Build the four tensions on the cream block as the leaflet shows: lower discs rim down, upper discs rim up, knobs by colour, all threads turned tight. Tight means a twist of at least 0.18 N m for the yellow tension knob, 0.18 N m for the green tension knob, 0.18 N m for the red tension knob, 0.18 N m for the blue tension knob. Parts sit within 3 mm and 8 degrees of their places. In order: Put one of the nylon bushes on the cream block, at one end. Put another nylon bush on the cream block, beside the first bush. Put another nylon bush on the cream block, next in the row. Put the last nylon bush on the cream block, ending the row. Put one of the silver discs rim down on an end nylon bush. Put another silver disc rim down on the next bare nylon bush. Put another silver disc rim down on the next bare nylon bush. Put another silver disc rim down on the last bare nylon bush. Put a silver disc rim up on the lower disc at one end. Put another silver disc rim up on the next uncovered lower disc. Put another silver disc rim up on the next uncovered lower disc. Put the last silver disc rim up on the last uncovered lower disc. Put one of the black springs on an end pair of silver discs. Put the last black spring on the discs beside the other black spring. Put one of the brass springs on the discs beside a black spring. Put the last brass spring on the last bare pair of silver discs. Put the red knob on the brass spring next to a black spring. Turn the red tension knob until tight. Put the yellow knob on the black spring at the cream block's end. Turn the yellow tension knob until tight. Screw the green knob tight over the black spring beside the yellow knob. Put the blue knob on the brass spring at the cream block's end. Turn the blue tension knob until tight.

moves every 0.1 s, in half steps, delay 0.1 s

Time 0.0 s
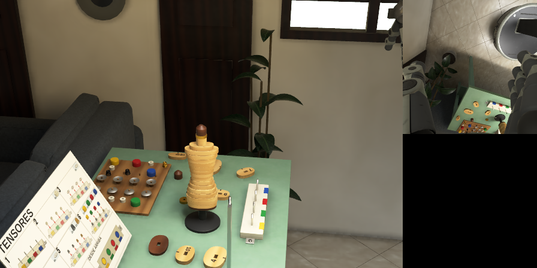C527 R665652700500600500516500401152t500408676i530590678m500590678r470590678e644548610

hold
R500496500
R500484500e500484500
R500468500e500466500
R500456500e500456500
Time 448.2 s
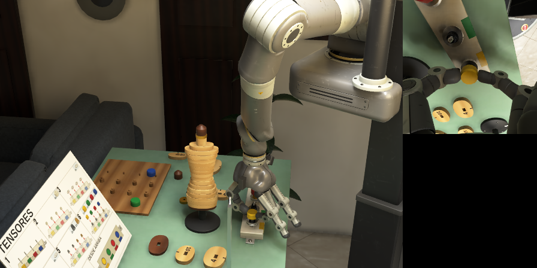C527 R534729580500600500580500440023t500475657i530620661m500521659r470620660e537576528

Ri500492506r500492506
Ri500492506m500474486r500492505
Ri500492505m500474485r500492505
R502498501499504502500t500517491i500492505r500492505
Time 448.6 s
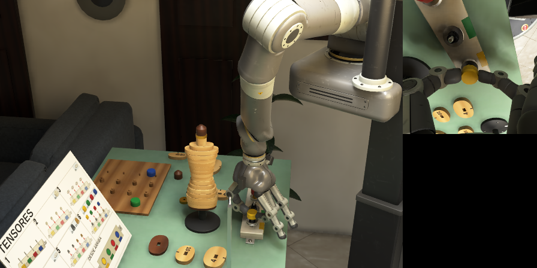C527 R534729580500600500580500440022t500476657i530612667m500522659r470611667e537576529

R502498501499532502500i500495503r500492505e494492506
R502498501500562500500i500494503r500492504
R502498501500574500500r500491504
R502498501500574500500
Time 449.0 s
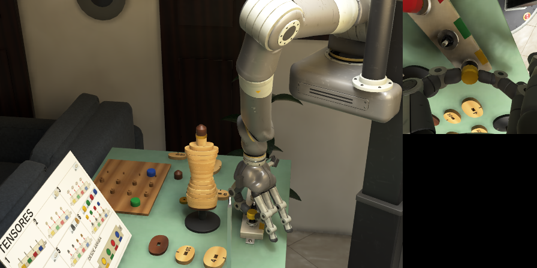C527 R534729580500600500563500422022t500476658i530604672m500521659r470602673e534574531

R503498499500574500500i500495502r500496502
R501498498500570500500e467478544
R501498498500544500500i500495502
hold
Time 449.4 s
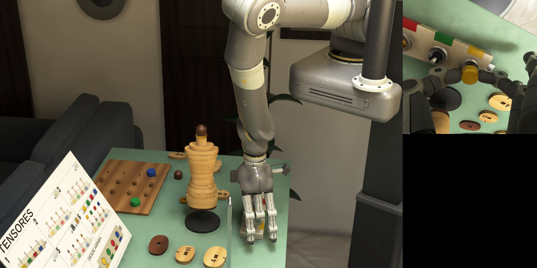C527 R534729580499600500512500401022t500476657i530598675m500522659r470595676e526569541

hold
R500500500
hold
hold
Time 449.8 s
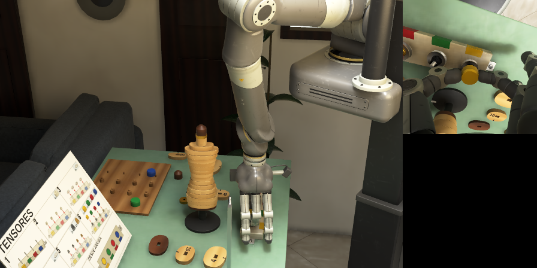C527 R534729580500600500506500400022t500476657i530595676m500522659r470595676e525569542

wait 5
Rt500516492m500475486
Rt500508496m500487494
Rt500499500m500499500
Rt500498500m500501500
Rt500497500m500502500
hold
hold
